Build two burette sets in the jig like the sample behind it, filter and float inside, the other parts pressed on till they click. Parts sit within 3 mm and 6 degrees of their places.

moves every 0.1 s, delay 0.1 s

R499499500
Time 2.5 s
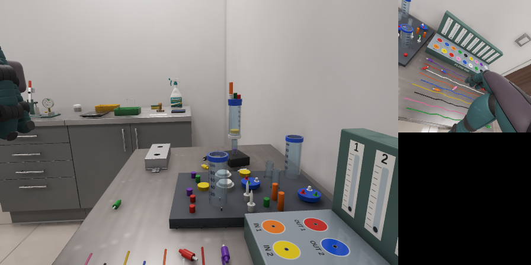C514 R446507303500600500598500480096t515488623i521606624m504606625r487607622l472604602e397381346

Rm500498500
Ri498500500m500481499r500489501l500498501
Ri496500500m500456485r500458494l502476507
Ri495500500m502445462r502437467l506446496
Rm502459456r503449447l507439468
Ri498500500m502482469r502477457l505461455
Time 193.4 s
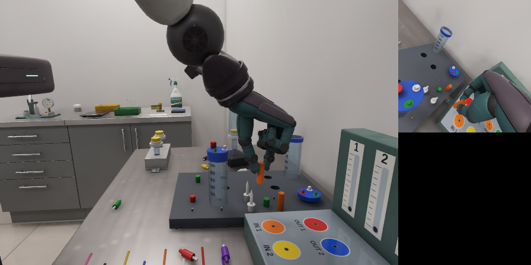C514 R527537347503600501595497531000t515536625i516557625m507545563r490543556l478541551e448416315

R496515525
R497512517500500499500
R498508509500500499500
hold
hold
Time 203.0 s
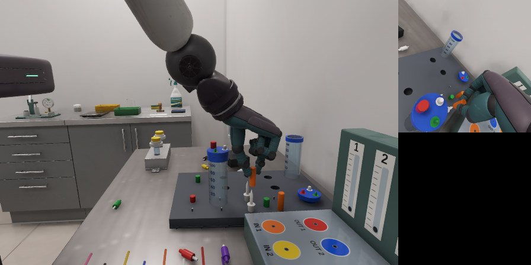C514 R526543355505600502595495531000t515536625i516557625m507545563r490543556l478541551e454419322

hold
R499502500
R498505500
R498507500
R499508500
R499509500499500500500
R499510500
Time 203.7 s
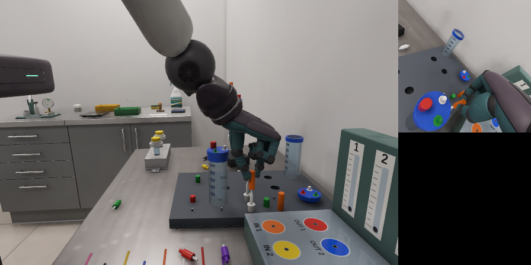C514 R526545356505600502595495531000t515536625i516557625m507545563r490543556l478541551e455421322

R499512500
R499514500
R499515500
R499515500
R499512500
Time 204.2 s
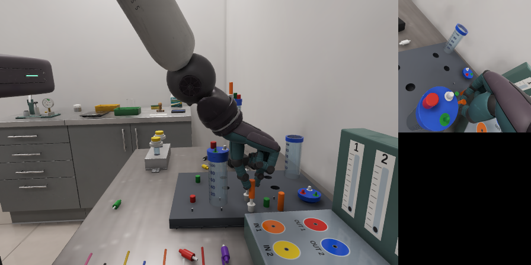C514 R526550356505600501595495531000t515536625i516557625m507545563r490543556l478541551e457425322

R499509499
R499506499
R498506499
hold
R498505500
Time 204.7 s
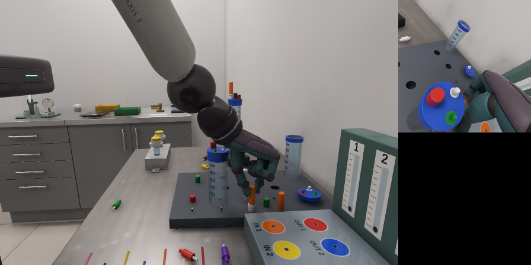C514 R526553356505600501595495531000t515536625i516557625m507545563r490543556l478541551e458427322

R499499500
R498495500
R498492500
R499490500
R499489500
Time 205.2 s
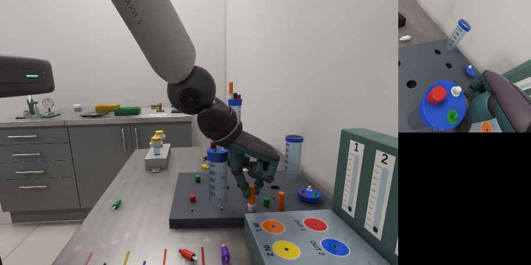C514 R526554355505600501595495531000t515536625i516557625m507545563r490543556l478541551e458427322

R499490500
hold
hold
hold
hold
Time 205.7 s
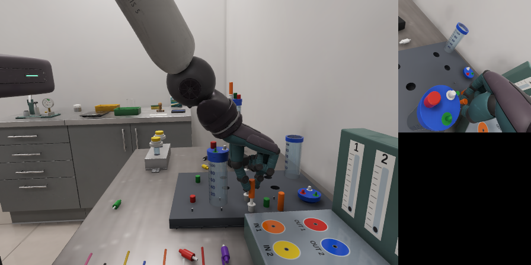C514 R526551356505600501595495531000t515536625i516557625m507545563r490543556l478541551e457425322

R499493500
R499488500
R499482500
R499480500
R499481499
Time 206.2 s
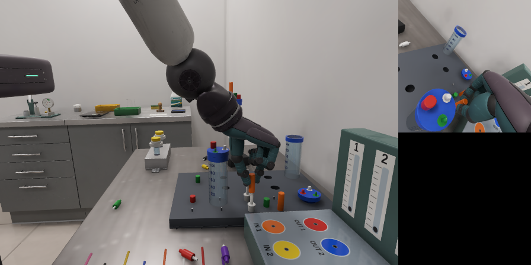C514 R526547356505600501595495531000t515536625i516557625m507545563r490543556l478541551e456422323

R499484499t503516494i503485494
R499489500
hold
hold
hold
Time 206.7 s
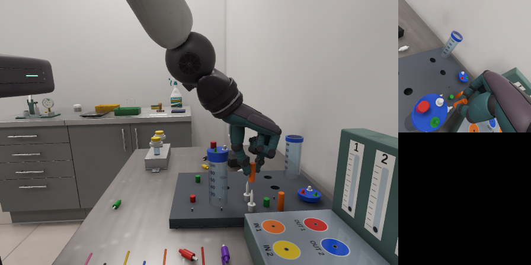C514 R526542356505600501595495531000t516536624i517557625m507545563r490543556l478541551e454418323

hold
R498496500500498500500
R498494499500494499500
R498494499500488499500
R498496499500482498500
R498499499500477497500
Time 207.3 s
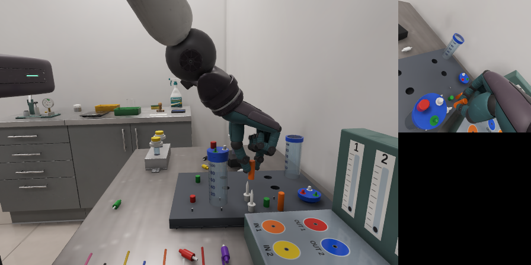C514 R526541356505600501593495537000t516536624i517556625m507545563r490543556l478541551e452419320

R498502498500475497500
R499504497501475497500
R499505498501476497500
R499506498501480497500
R499506498500485497500
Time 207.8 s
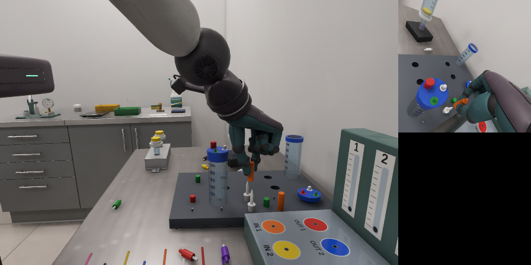C514 R526542356507600503576492565000t516536624i517556625m507545563r490543556l478541551e445436299

R499505499
hold
R499501500
hold
R499500500501500500500
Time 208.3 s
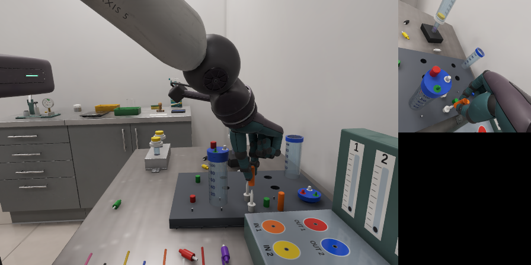C514 R526544355509599505566490574000t516536624i517556625m507545563r490543556l478541551e442445294

hold
hold
R499499501500500500500
hold
hold
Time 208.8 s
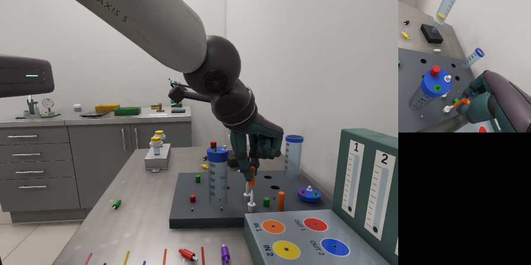C514 R526544355509599505566490574000t516536624i517556625m507545563r490543556l478541551e442446293

R499502501
R500505502
R500507502
R500507501
R499508500
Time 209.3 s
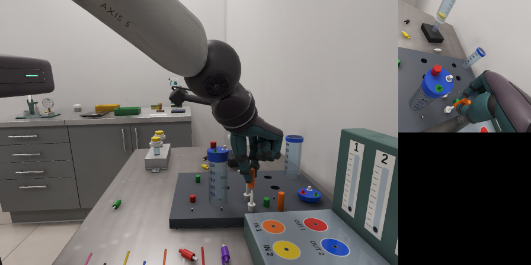C514 R526546356509599505566490574000t516536624i517556625m507545563r490543556l478541551e442447294

R499510500
R499513500
R499515500
R499515500
R499514500
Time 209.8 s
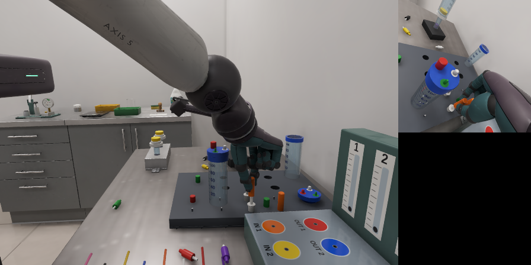C514 R526551356509599505566490574000t516536624i517556625m507545563r490543556l478541551e443450294

R499510500
hold
hold
hold
hold
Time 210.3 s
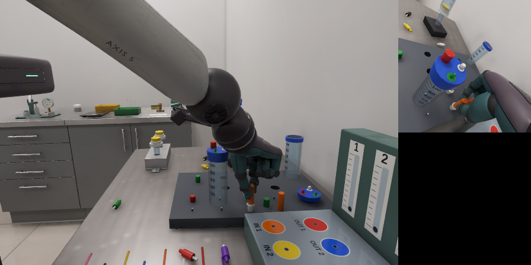C514 R526554356509599505566490574000t516536624i517556625m507545563r490543556l478541551e444454294

Rt501513496i501488496
Rt500505499i500495499
Rt500499500i500501500
Rt500497500i500503500
Rt500495500i500505500
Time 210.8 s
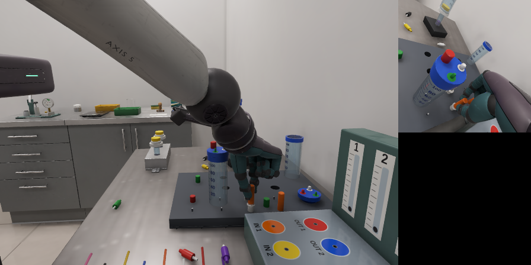C514 R526554356509599505566490574002t516534625i517558626m507545563r490543556l478541551e444454294

Rt500493499i499508499m500500502r500499504l501498502
Rt500495500i499506500m500499507l500498505
Rt499498500i499503500m500499505r500497505l500498505
R499499500m500499507r500499505
R499495500m500500505r500499505
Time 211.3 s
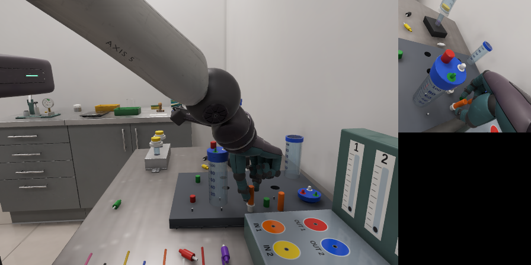C514 R526554356509599505566490574012t515528625i516566626m507544568r490540561l478539556e444453294

R499491500500500501500t500496500i500504500m500500505r500501503l501500502
R500486501t500488500i500512500r500500502
R502482503499500502500
R506482507498500504500l500500502
R510483511497500506500
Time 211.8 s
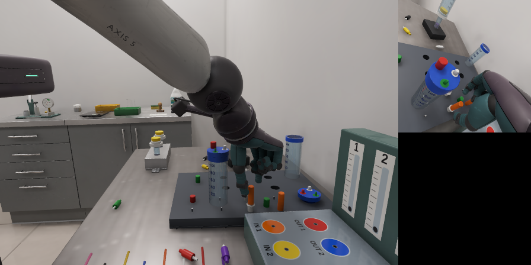C514 R526550356508600505566491574027t515518625i515576626m507544574r490540566l479539558e444450294

R513489515497500507500
R513493515498500507500
R511498512498500505500
R508500509
R504501506
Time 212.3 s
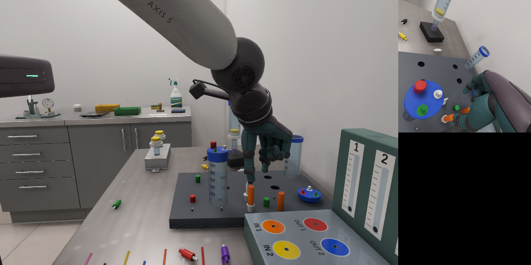C514 R531546361499600501567500574029t515516625i515577626m507544574r490540566l478539560e451444303

hold
hold
hold
R498501499
R498503498501499500500
R498505498
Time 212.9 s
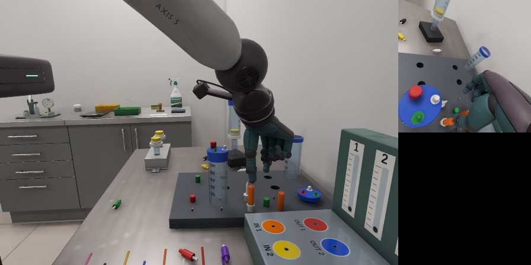C514 R532547362499600501567500575029t515516625i515577626m507544574r490540566l478539560e453445305

R498506499
R499505499500500500500
hold
hold
hold
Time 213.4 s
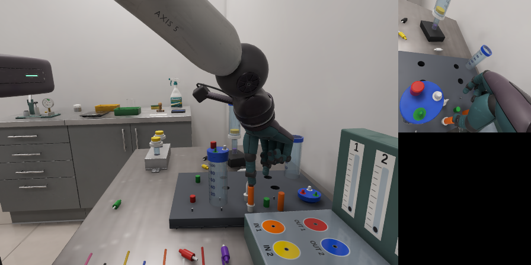C514 R531549362498600501566500575029t515516625i515577626m507544574r490540566l478539560e452447304

R499505500
R498507500
R498510500
R498512500t499500500
R498512500
hold
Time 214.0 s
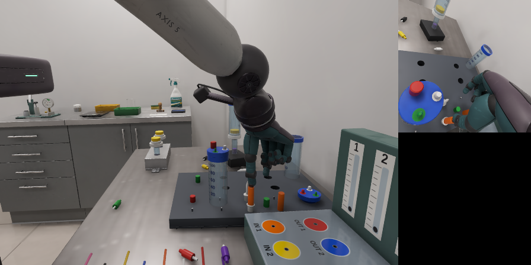C514 R532549362498600501566501575030t516516624i515577626m507544574r490540566l478539560e453447305

R497508500
R497505500
R497502500t498501500
R497501500
R498500500
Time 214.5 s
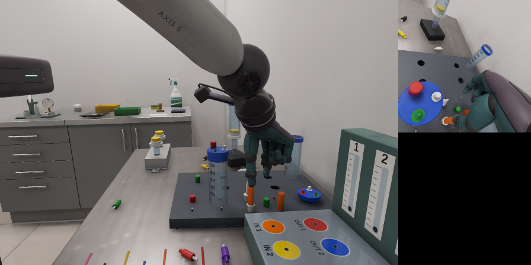C514 R532549362497600500566502575030t515515624i515577626m507544574r490540566l478539560e453446305

Rt499501501
hold
hold
Rt499501500
hold
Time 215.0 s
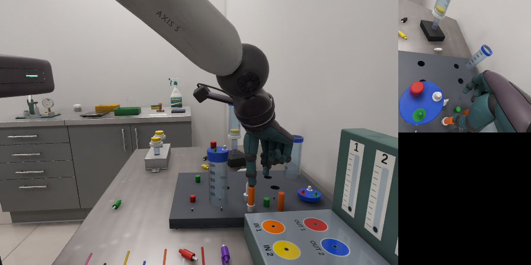C514 R532549362498600501566501575029t515516625i515577626m507544574r490540566l478539560e453446304

hold
hold
R498500499
R499498499
R499496499t500499500
R498494499
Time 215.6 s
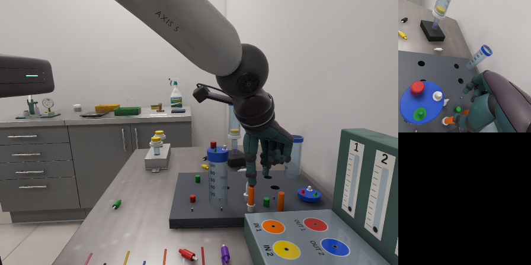C514 R531549362498600501566500575029t514517625i515577626m507544574r490540566l478539560e453446304

R497492498500501499500t501506500i500494500
R492492493501504498500t501502500i500498500
R488495489501508498500t501508499i500493499m500500499r500500499l500500499
R484501485502511497500t500505500i499495500m500500501r500500501l501500500
R484506485501513496500
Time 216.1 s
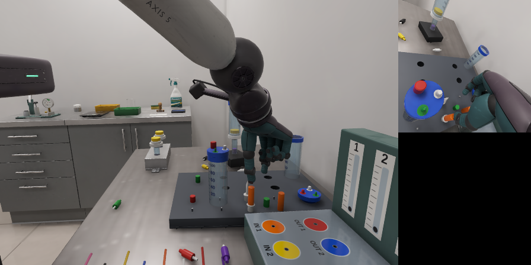C514 R530546360500600502569499572023t515520624i515573625m507544574r490540566l478539559e450443302

R487512488501511497500t500503500i500496500r500500501
R492516493501507498500i500498500
R496517496t500506499i501493499m499500499r500500499l500500499
R498514498t500503500i500497500m499500500l500501500
R498509499t500505499i500494499m500500499
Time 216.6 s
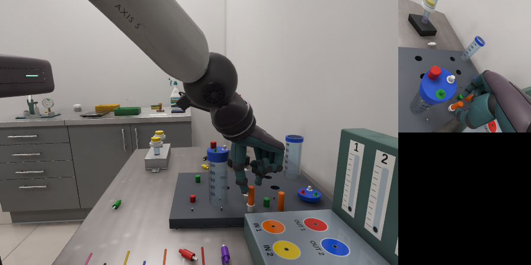C514 R526551356503600504578495563013t515527624i515567625m507543574r490540566l479539559e448442300

Rt500498500i500501500m500500501l500500501
R499501500t500499500
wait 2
Rm500500499
Rt500504499i500497499l500500499
Rt500502500i500498500
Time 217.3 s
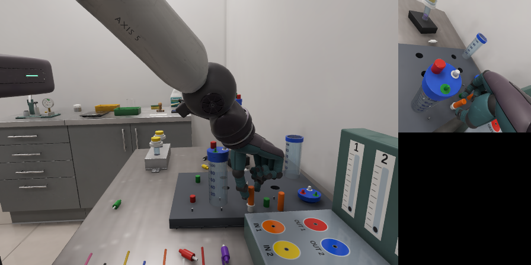C514 R526553355504600504578495563009t515530624i516564625m506543574r490540566l479539559e449444300

R499500501t500504499i500496499
Rt501509498i501492498m500500497r500500498l500500498
Rt500500501i500501501m500500501r500500501l500500501
R499499500t500501500i500499500m500500501r500501500l501500500
Rt500505498i500494498m500500498r500501498l501501498
Rt501513496i502486496r500500497
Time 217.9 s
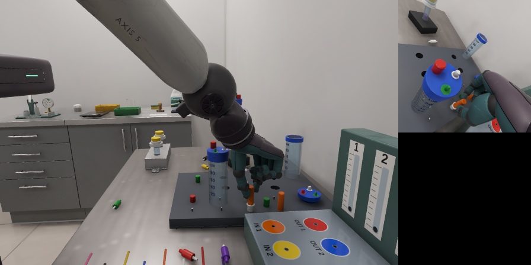C514 R526554356504600504578495563003t515534623i516560624m506543574r490540565l479539559e449444300

Rm500500497r500500497
R499498500i502490497m500500497r500500497l500500498
R499491500t501511497i501489496m500500497l500500498
R499482500500498500500m500500497r500500497l500500498
R498468501500494500500t501512497m500500497r500500497l500501498
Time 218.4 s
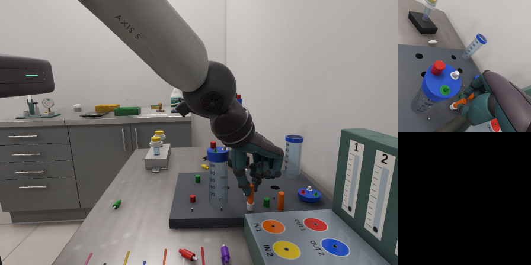C514 R526552355504600504578495563000t515536623i516557624m506543568r490540561l479540555e448443300

R497456502500489500500t501512496i502488496m500500497l500501498
R493445505500484500500m500500497r500501498l500501498
R490438508500481500500
R485438512500479500500t501512496m500501498r499501498l500501498
R481443515500480500500
